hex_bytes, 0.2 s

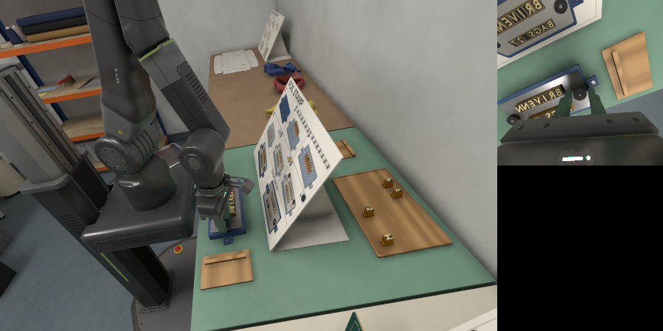R -135 500 401, 0 100 0, -23 0 -97, 31. Base. Camera 541, -9 62 78, 99 14 0

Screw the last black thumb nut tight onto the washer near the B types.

80080080080780127DB7F800800800
